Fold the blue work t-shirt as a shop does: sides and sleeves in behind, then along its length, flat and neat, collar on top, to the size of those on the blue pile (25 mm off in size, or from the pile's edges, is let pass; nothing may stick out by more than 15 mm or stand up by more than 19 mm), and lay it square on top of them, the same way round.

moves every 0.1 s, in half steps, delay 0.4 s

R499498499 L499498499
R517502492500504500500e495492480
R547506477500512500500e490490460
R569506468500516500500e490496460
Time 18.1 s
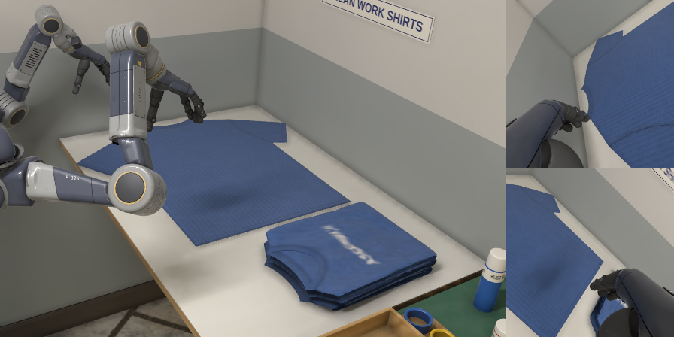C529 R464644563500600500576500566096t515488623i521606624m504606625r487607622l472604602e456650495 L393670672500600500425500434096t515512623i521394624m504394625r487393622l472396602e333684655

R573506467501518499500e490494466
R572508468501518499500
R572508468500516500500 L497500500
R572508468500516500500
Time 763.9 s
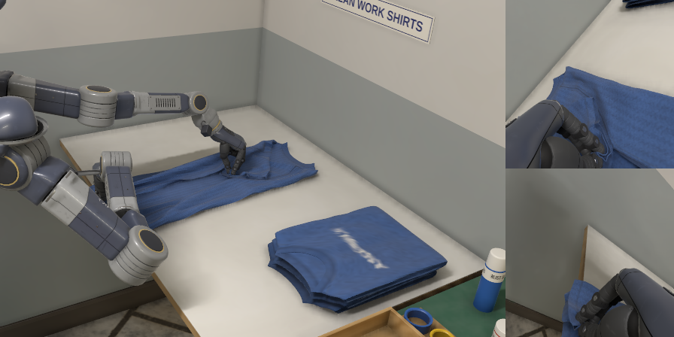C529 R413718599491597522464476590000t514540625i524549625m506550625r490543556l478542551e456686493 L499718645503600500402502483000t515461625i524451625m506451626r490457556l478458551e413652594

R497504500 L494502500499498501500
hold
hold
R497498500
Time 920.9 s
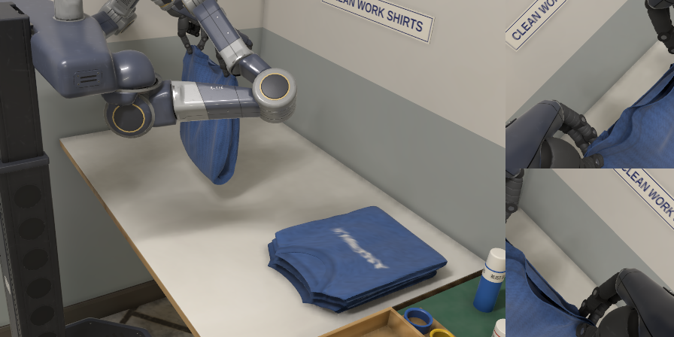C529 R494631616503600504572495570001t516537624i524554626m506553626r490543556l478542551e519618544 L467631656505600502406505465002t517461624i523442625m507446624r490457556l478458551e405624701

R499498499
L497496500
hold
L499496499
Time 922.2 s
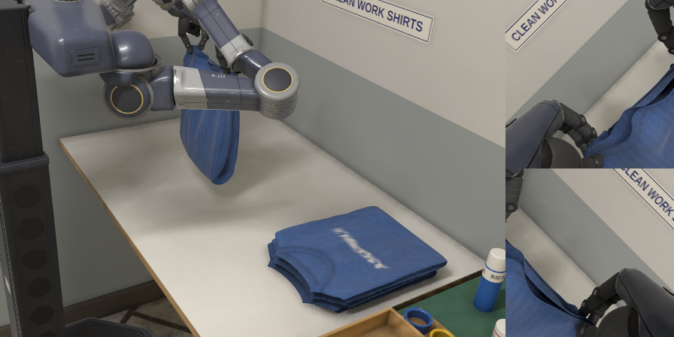C529 R495631615503600503573495569001t516537624i524554626m506553626r490543556l478542551e520614541 L468631655505600502406505466002t518461624i523442625m507446624r490457556l478458551e404621702

B511500447
B508500459
B505500477
hold
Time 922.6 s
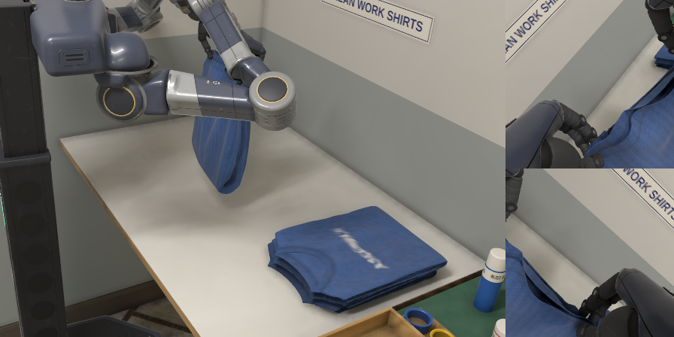C529 R505631602504600503582495557001t516537624i524554626m506553626r490543556l478542551e518614527 L484631646505600501402505481002t518461624i523442625m507446624r490457556l478458551e425621703

hold
hold
hold
hold
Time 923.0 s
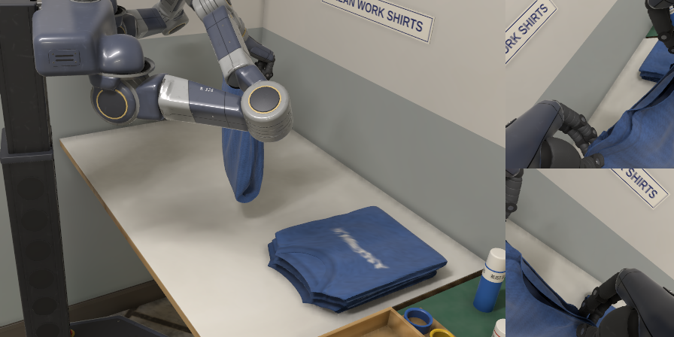C529 R509631592504600503588495548002t516537624i524554626m506554626r490543556l478542551e514614515 L494631638505600501400505492002t518461624i523442625m507446624r490457556l478458551e444621700

hold
hold
hold
hold
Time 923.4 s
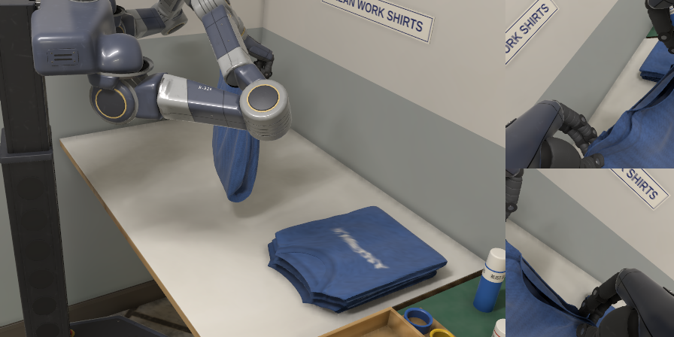C529 R509631593504600503588495548002t516537624i524554626m506554626r490543556l478542551e514614515 L493631639505600500401505491002t518461624i523442625m507446624r490457556l478458551e444621701

hold
hold
hold
hold
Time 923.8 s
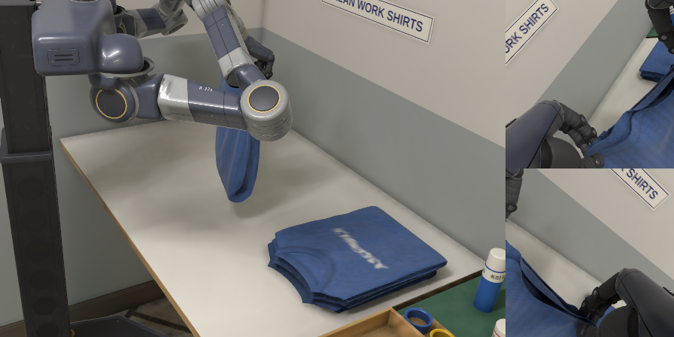C529 R509631593504600503588495548002t516537624i524554626m506554626r490543556l478542551e514614515 L493631639505600500401505491002t518461624i523442625m507446624r490457556l478458551e444621701

hold
hold
hold
hold
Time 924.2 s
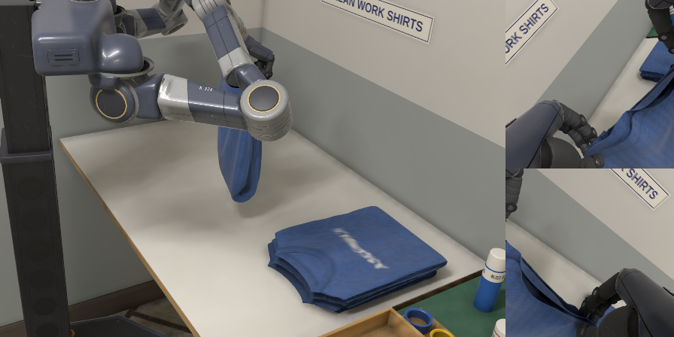C529 R509631593504600503588495548002t516537624i524554626m506554626r490543556l478542551e514614515 L493631639505600500401505491002t518461624i523442625m507446624r490457556l478458551e444621701

hold
hold
hold
hold
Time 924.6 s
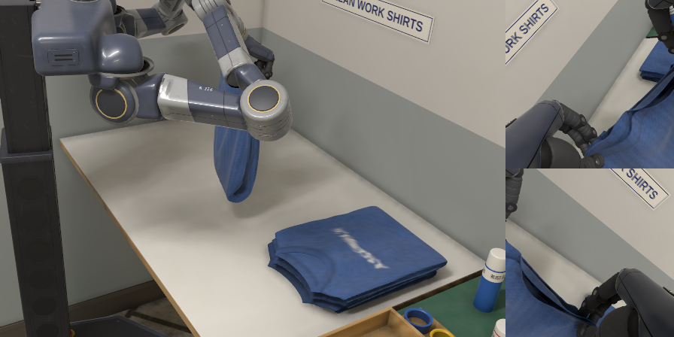C529 R509631593504600503588495548002t516537624i524554626m506554626r490543556l478542551e514614515 L493631639505600500401505491002t518461624i523442625m507446624r490457556l478458551e444621701

hold
hold
hold
hold
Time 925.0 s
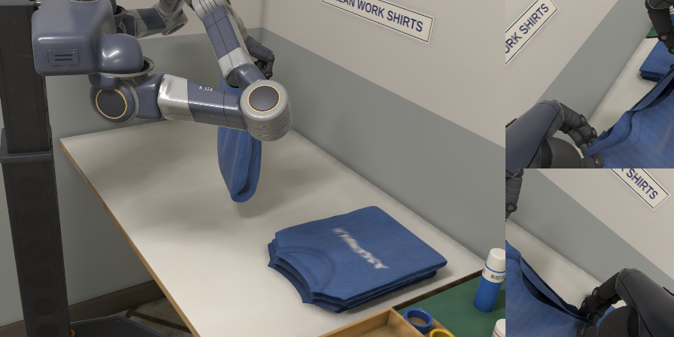C529 R509631593504600503588495548002t516537624i524554626m506554626r490543556l478542551e514614515 L493631639505600500401505491002t518461624i523442625m507446624r490457556l478458551e444621701

hold
hold
hold
R506498500501500499500e496496493 L503498500500500497500e493496501
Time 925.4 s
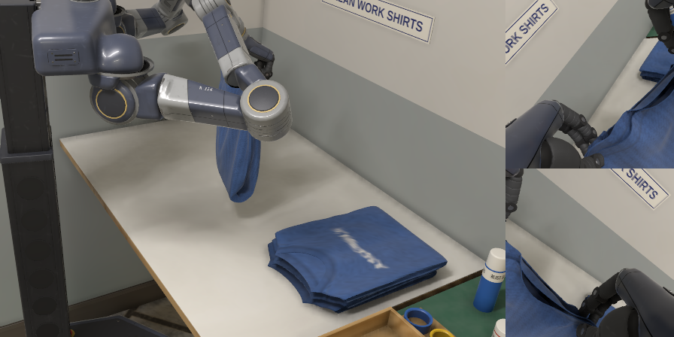C529 R509631593504600503588495548002t516537624i524554626m506554626r490543556l478542551e514614515 L493631639505600500401505491002t518461624i523442625m507446624r490457556l478458551e444621701

R513496499503498494500e493492481 L508496500500498494500e491488508
R518494499504498493500e492492474 L513494499500498492500e493484507
R521494499504496493500e491494476 L514492498502498490500e489484505
R524492499506496492500e492504477 L516494499502498490500
R525494501506496492500e493510481 L517494501502498490500i497520492
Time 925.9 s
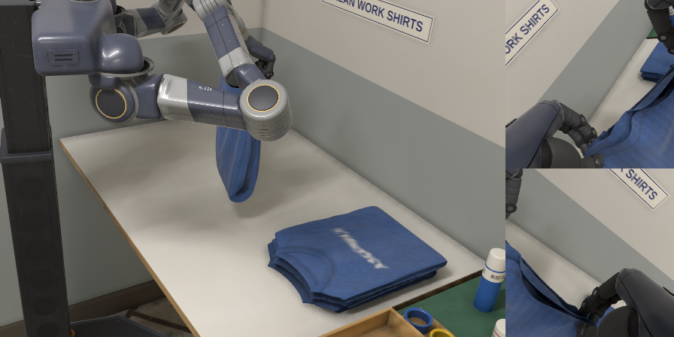C529 R510631593505600503587494548002t516537624i524554626m506554626r490543556l478542551e514614514 L494631639506600500401506491002t518461624i523442625m507446624r490457556l478458551e443621701

R527494502507496490500 L520492501500498489500
R528492501506496489500 L521492499500498489500
R530492499506496489500 L521492499502498487500t502462480m498517491
R531492501509496489500 L521492499502498487500i490516493
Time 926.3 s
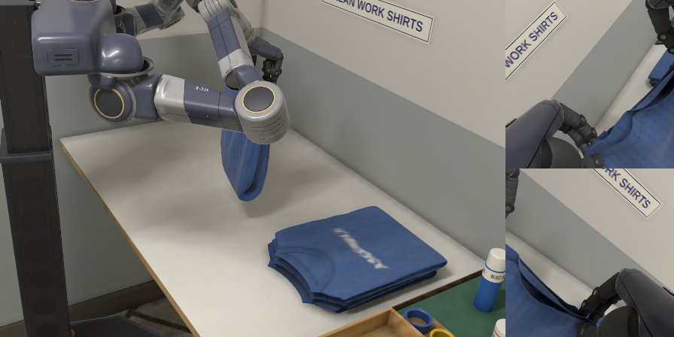C529 R516630594510599507585487550001t516537624i524554626m506554626r490543556l478542551e512613509 L498630639513599502401513490002t518461624i524442625m507446624r490457556l478458551e441617702

R532492502509496489500 L521492499502498487500t502461479m498518490
R534492501506496489500e496528493 L524492499500498486500
R534492501506496489500e496530493 L523492501500496486500i496520491
R532492502507496487500 L523492501502496487500
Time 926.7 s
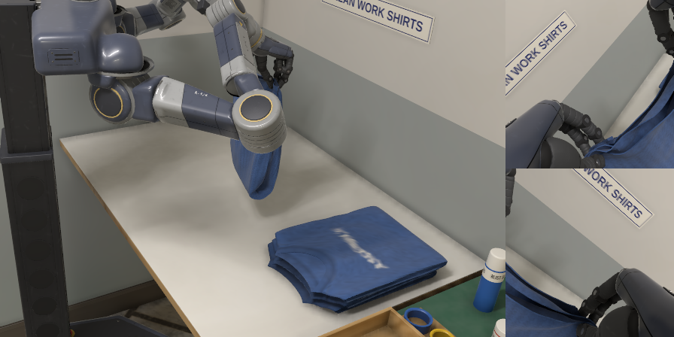C529 R523628594517598512583479552001t516538624i524554626m506554626r490543556l478542551e511616506 L504628640521598503403521488002t518463624i530446625m506446625r490457556l478458551e442618701

R531492501509496489500t504538480 L523492501503498486500
R531492501509496489500 L523492501503498486500t503461479
R531492501506496489500 L521492499502498487500
R530492502506496489500 L521492499500498489500
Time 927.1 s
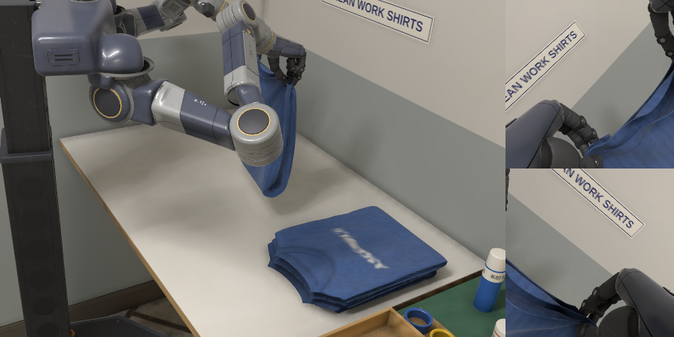C529 R531627595525595518579470554001t516538624i524555626m506554626r490543556l478542551e510622503 L510627640530595505406531486002t517462624i525443626m506447625r490457556l478458551e443619701

R527494502507496490500 L520492501500498489500
R525494501507496490500 L517492501500498489500
R524494499506496492500 L516494499500498489500e509514492
R523494501506496492500 L514494500502498490500
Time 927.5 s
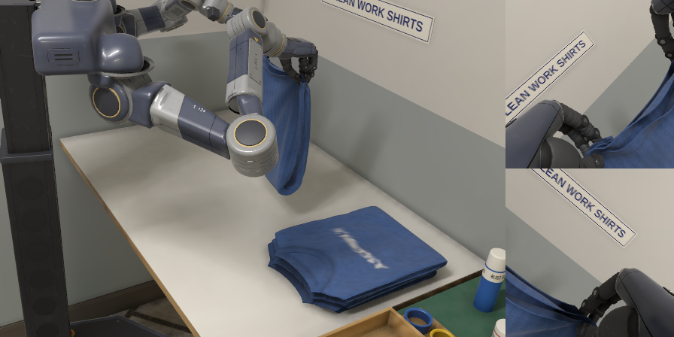C529 R539625596531592524574461554001t516538624i524555626m506554626r490543556l478542551e509626501 L515625640539592507409540486002t518462624i527444625m506446625r490457556l478458551e444619700

R520494501504498493500 L511496500502498490500
R514496500503498494500 L510496499502498493500
R506496500 L504496499
R500498500501500499500
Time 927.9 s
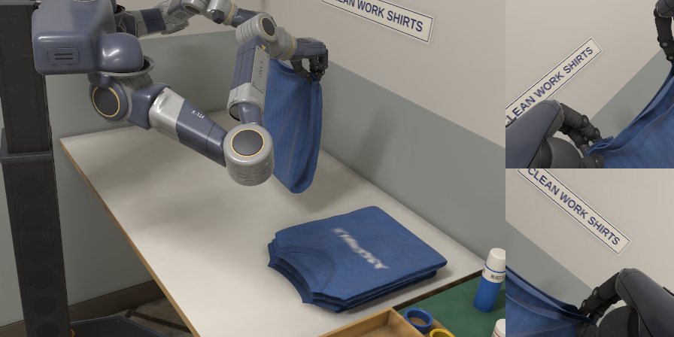C529 R545624597536589529570454554001t516538624i524555626m506554626r490543556l478542551e507630499 L520624640546589508413546484002t518462624i527444625m506446625r490457556l478458551e445621700

hold
hold
hold
hold
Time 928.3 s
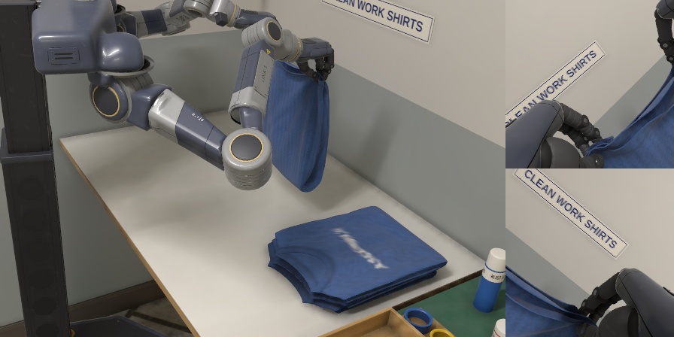C529 R548624597538587531568451554001t516538624i524555626m506554626r490543556l478542551e506632499 L522624641549587510415550484002t518462624i527444625m506446625r490457556l478458551e446622699

hold
hold
R497496500
hold
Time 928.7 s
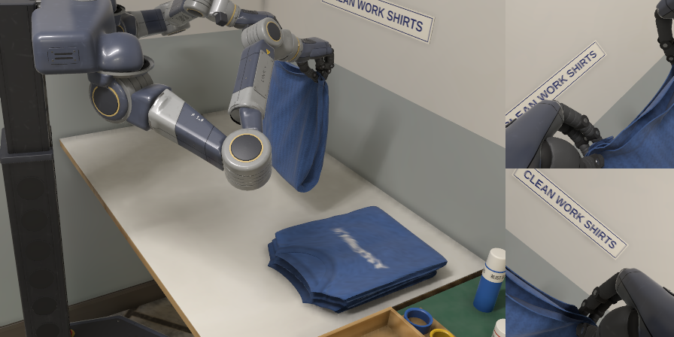C529 R548624597539587531568450554001t516538624i524555626m506554626r490543556l478542551e506633499 L522623641549587510415550484002t518462624i527444625m506446625r490457556l478458551e446622699

hold
hold
hold
hold
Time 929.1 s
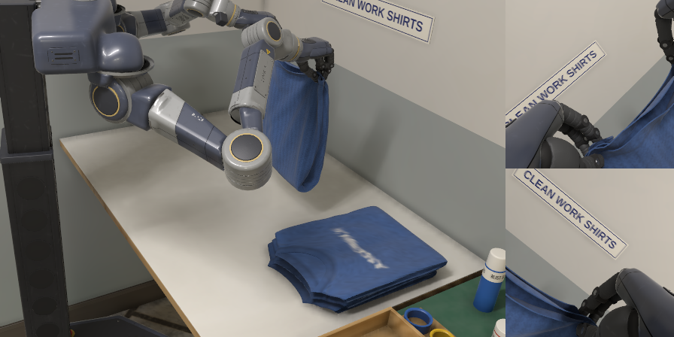C529 R548623597539587531568450554001t516538624i524555626m506554626r490543556l478542551e507633499 L522623641549587510415550484002t518462624i527444625m506446625r490457556l478458551e446622699

hold
hold
hold
hold
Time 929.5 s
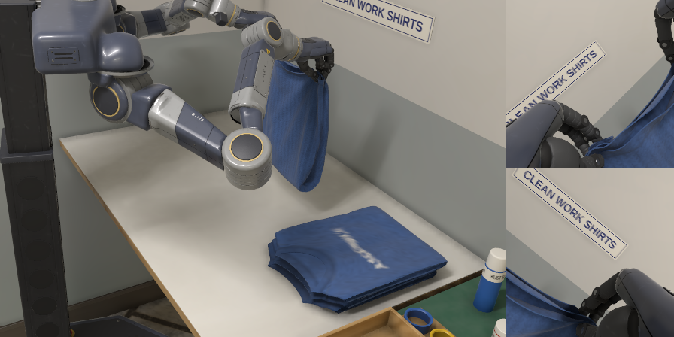C529 R548623597539587531568450554001t516538624i524555626m506554626r490543556l478542551e507632499 L522624641549587510415550484002t518462624i527444625m506446625r490457556l478458551e446622699

R509498492 L509498492
R519498485 L519498485
R526500478 L528498480499502499500
R530500474e492502486 L530498477
R533498474e492502486 L533498474e533492480
